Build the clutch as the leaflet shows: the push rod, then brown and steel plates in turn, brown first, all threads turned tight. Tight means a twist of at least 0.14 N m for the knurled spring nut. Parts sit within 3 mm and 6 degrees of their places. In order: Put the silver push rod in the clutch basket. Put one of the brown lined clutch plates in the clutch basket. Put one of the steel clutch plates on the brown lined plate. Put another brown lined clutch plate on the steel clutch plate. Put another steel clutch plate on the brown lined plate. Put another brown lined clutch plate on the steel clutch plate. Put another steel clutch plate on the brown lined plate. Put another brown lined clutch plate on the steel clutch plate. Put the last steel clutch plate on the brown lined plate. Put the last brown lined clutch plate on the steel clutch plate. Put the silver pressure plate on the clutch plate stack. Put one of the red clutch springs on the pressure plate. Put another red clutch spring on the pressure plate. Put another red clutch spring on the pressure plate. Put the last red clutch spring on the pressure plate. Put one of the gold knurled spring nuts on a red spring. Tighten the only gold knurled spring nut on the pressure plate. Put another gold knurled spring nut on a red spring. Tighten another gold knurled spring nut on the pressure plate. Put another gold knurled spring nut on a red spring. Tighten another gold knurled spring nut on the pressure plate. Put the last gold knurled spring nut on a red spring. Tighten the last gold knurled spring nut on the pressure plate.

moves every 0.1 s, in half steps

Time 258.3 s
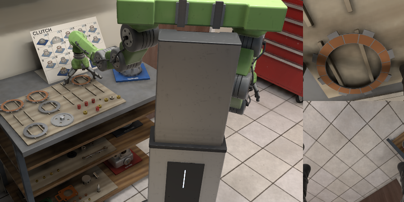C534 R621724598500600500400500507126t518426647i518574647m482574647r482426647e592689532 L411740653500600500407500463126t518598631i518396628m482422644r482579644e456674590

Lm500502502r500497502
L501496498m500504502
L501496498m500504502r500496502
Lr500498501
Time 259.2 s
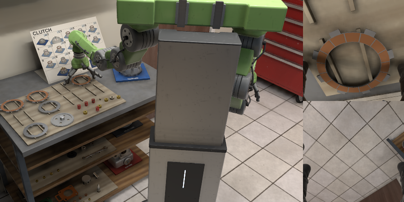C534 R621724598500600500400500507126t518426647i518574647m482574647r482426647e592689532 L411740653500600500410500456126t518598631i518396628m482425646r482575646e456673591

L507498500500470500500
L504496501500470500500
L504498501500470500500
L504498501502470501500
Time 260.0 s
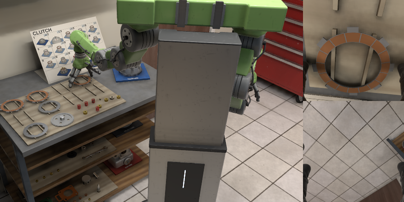C534 R621724598500600500400500507126t518426647i518574647m482574647r482426647e592689532 L412740654500600500434500425126t518598631i518396628m482425646r482575646e456674591

hold
L502498497500500500500
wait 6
Lm500499499r500500499
hold
Lm500500499r500499499
Lm500501499r500497500
Lm500502500r500496501
Lm500504501r500495501
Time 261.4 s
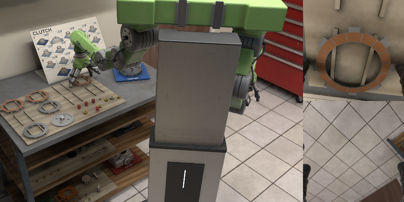C534 R621724598500600500400500507126t518426647i518574647m482574647r482426647e592689532 L412740654500600500435500424126t518598631i518396628m482426645r482572646e457674591

Lm500505501r500495501
hold
Lm500504500r500496500
Lm500504500r500496500
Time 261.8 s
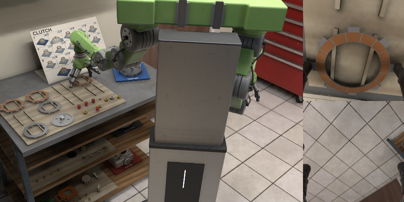C534 R621724598500600500400500507126t518426647i518574647m482574647r482426647e592689532 L412740654500600500435500424126t518598631i518396628m482431646r482567647e457674591

Lm500504500r500496500
Lm500506500r500495500
Lm500507501r500494501
Lm500509501r500492501
Lm500512502r500489502
Lm500515503r500486503
Lr500485503
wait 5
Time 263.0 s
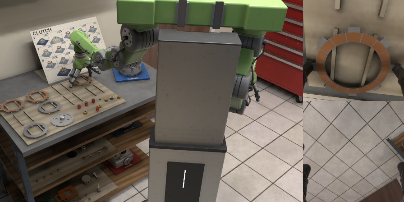C534 R621724598500600500400500507126t518426647i518574647m482574647r482426647e592689532 L412740654500600500435500424126t518598631i518396628m482434646r482566646e457674591

L501480498
L501462498
L503448500
L507442498
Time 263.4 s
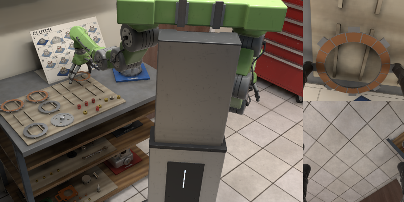C534 R621724598500600500400500507126t518426647i518574647m482574647r482426647e592689532 L412733655500600500435500424126t518598631i518396628m482434646r482566646e457673591

L519428504500498500500
L535418513500496500500
L558420525498494499500
L579432535498494499500
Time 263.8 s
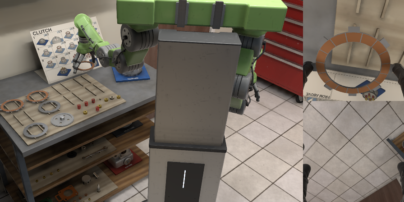C534 R621724598500600500400500507126t518426647i518574647m482574647r482426647e592689532 L421717658500600500437500422126t518598631i518396628m482434646r482566646e459670593

L592450540498494499500
L598462542
L601470544500496500500
L601476544500494500500
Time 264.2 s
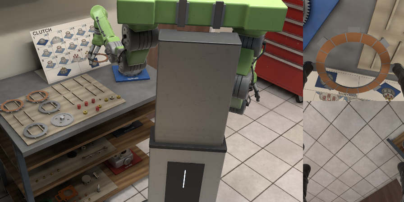C534 R621724598500600500400500507126t518426647i518574647m482574647r482426647e592689532 L438711666500600500439500420126t518598631i518396628m482434646r482566646e468667597

L601482544500494500500
L601486544500494500500
L603492545500494500500
L601498544501496498500
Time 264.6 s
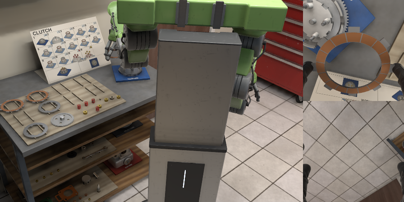C534 R621724598500600500400500507126t518426647i518574647m482574647r482426647e592689532 L461708677499600499444499417126t518598631i518396628m482434646r482566646e477665603

L598504542501496498500
L591512539501496498500
L574524531501496498500
L552536520501496498500
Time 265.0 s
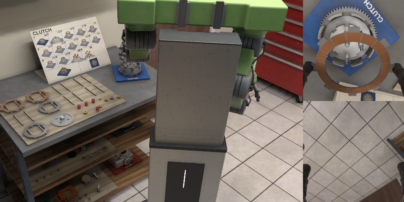C534 R621724598500600500400500507126t518426647i518574647m482574647r482426647e592689532 L479712685500600499446499416126t518598631i518396628m482434646r482566646e486663609

L527536510
L509530501
L500516497503500500500
L498506496
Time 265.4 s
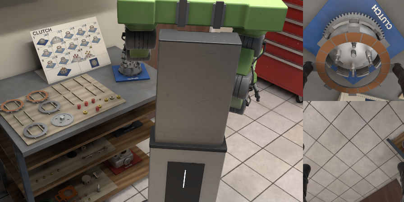C534 R621724598500600500400500507126t518426647i518574647m482574647r482426647e592689532 L481718686500600500447500415126t518598631i518396628m482434646r482566646e487665609

hold
hold
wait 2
L498500496
hold
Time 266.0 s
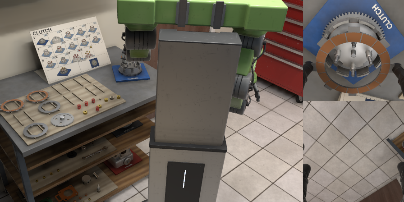C534 R621724598500600500400500507126t518426647i518574647m482574647r482426647e592689532 L481718686500600500447500415126t518598631i518396628m482434646r482566646e487665609

hold
hold
L501516498
L500536500498500499500
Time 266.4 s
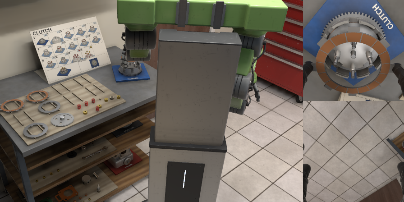C534 R621724598500600500400500507126t518426647i518574647m482574647r482426647e592689532 L481720686500600500447500415126t518598631i518396628m482434646r482566646e487665609

L500544497
L498540499
L500536497
L500530497
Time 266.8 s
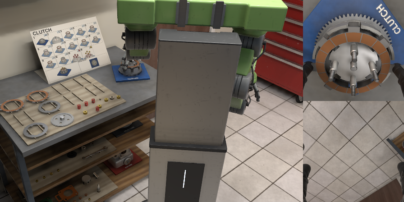C534 R621724598500600500400500507126t518426647i518574647m482574647r482426647e592689532 L480728686500600499447499415126t518598631i518396628m482434646r482566646e487666609

L501526496
L501522496
L500512497
hold
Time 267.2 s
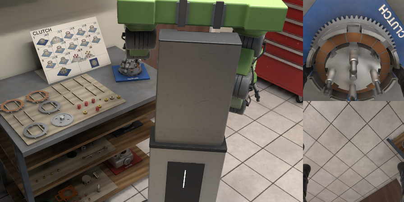C534 R621724598500600500400500507126t518426647i518574647m482574647r482426647e592689532 L480733686500600499447499415126t518598631i518396628m482434646r482566646e487667609

hold
hold
Lm500501502r500498502
Lm500504503r500495503
Lm500505503
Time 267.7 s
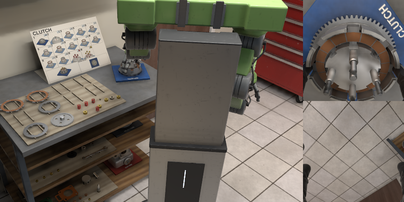C534 R621724598500600500400500507126t518426647i518574647m482574647r482426647e592689532 L480733686500600499447500415126t518598631i518396628m482432647r482566647e487667609

Lm500505503r500495503
Lm500503503r500496503
Lm500501501r500498502
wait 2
L501500498m500491496r500513495
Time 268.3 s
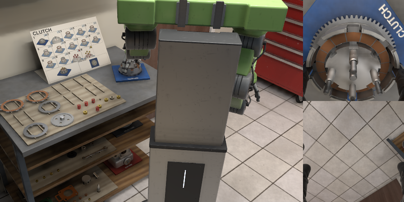C534 R621724598500600500400500507126t518426647i518574647m482574647r482426647e592689532 L480733686500600499447499415126t518598631i518396628m482432648r482567649e487667609

Lm500488495r500514494
Lm500487495r500514494
Lm500497499r500504498
L500494497m500503502r500498502
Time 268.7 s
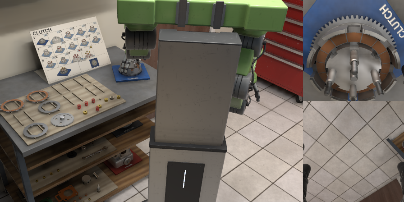C534 R621724598500600500400500507126t518426647i518574647m482574647r482426647e592689532 L481733686500600499447499415126t518598631i518396628m482420644r482580643e487667609

L500480497r500495503
L500462497
L501450498
L501446496
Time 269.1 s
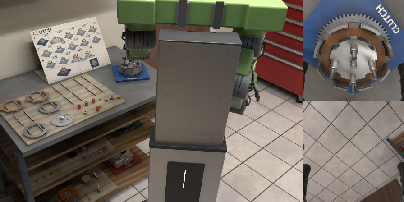C534 R621724598500600500400500507126t518426647i518574647m482574647r482426647e592689532 L481725686500600500447500415126t518598631i518396628m482424646r482576646e487667609

L500444497
L493448493500500500500
L471462469
L445480443
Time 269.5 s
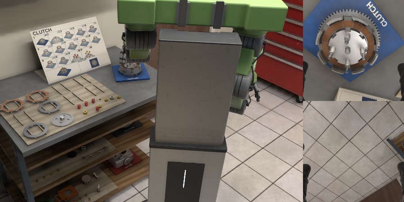C534 R621725598500600500400500507126t518426647i518574647m482574647r482426647e592689532 L477716682500600500447500415126t518598631i518396628m482425646r482576646e486667608

L429496424498504499500
L420500417498506499500
L416504414499508502500
L418506416499508502500
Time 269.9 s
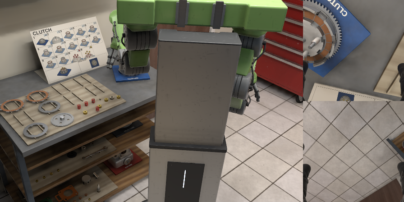C534 R621724598500600500400500507126t518426647i518574647m482574647r482426647e592689532 L461716666500600501443501418126t518598631i518396628m482425646r482576646e480675595

L419508414497508500500
L419510414497508500500
L419512414497508500500
L419512414497506500500
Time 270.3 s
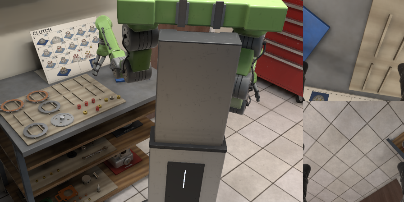C534 R621724598500600500400500507126t518426647i518574647m482574647r482426647e592689532 L444718649501600501438501421126t518598631i518396628m482425646r482576646e474680583

L419512414497506500500
L419512414499508502500
L419512414499508502500
L421514415499508502500
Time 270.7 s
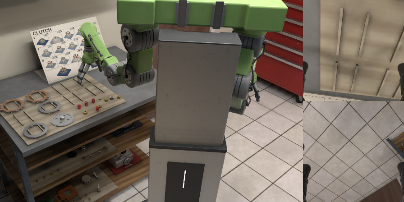C534 R621724598500600500400500507126t518426647i518574647m482574647r482426647e592689532 L427721632500600501435501424126t518598631i518396628m482425646r482576646e470682573

L421514415499508502500
L421514415499508502500
L422514414497506500500
L424514415499506502500
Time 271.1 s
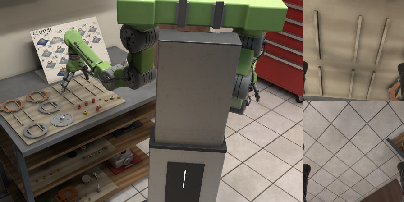C534 R621724598500600500400500507126t518426647i518574647m482574647r482426647e592689532 L413724617501600500431501428126t518598631i518396628m482425646r482576646e466683565

L424512415499508502500
L424512415499508502500
L424512415499506502500
L427512420
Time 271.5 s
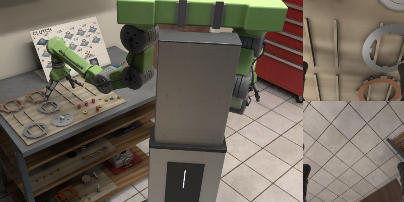C534 R621724598500600500400500507126t518426647i518574647m482574647r482426647e592689532 L395727598501600500427501432126t518598631i518396628m482425646r482576646e459683560

L437510430499502502500
L449506441
L465506457
L477504471
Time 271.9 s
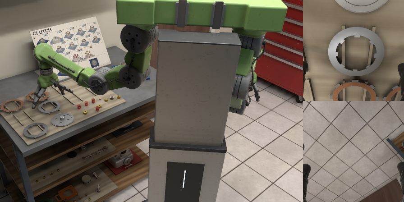C534 R621724598500600500400500507126t518426647i518574647m482574647r482426647e592689532 L385729587500600500426500432126t518598631i518396628m482425646r482576646e454683557

L489500485
hold
hold
hold
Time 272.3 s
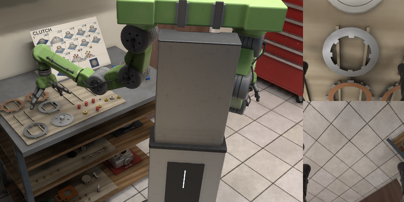C534 R621724598500600500400500507126t518426647i518574647m482574647r482426647e592689532 L384729586500600500427500432126t518598631i518396628m482425646r482576646e453683556

hold
hold
L503498500
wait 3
L503512502500502500500
L504526505500504500500
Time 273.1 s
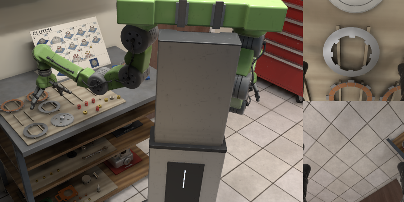C534 R621724598500600500400500507126t518426647i518574647m482574647r482426647e592689532 L384730586500600500426500432126t518598631i518396628m482425646r482576646e453683556

L502532504
L499528502502502501500
L500524500
L503520500
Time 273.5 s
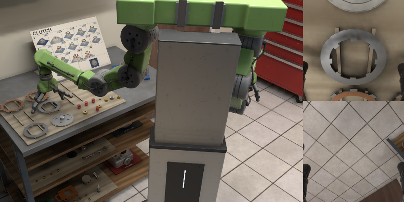C534 R621724598500600500400500507126t518426647i518574647m482574647r482426647e592689532 L384736587500600500425500434126t518598631i518396628m482425646r482576646e453685556

L502516497
L502514497
L501508498
hold
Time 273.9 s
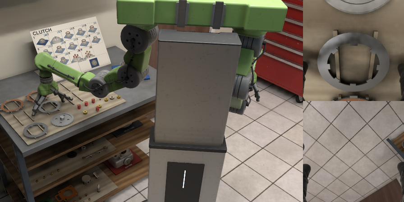C534 R621724598500600500400500507126t518426647i518574647m482574647r482426647e592689532 L384740587500600500425500434126t518598631i518396628m482425646r482576646e454686556

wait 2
Lm500502500r500500499
hold
Lm500502500r500499499
Lm500503500r500497500
Lm500503500r500496501
Lm500504500r500495501
Lm500504500r500495500
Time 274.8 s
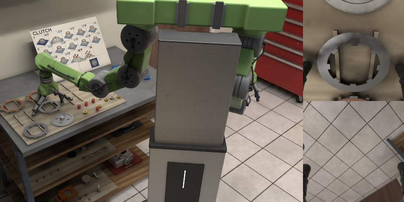C534 R621724598500600500400500507126t518426647i518574647m482574647r482426647e592689532 L384740587500600500425500434126t518598631i518396628m482431646r482570646e454686556

Lm500505500r500496500
Lm500505500r500495500
Lm500506500r500494500
Lr500494500
hold
Lm500504500r500495500
